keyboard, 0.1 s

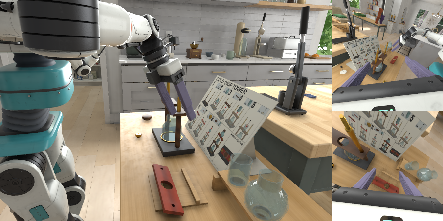R 52 225 589, 42 90 9, 55 -17 -82, 85. L -141 61 989, 51 37 -77, -67 -39 -63, 128. Base. Camera 448, 1 35 94, 100 -3 0

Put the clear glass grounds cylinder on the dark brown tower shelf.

R> d10 f4 s10 i1 e4 l1
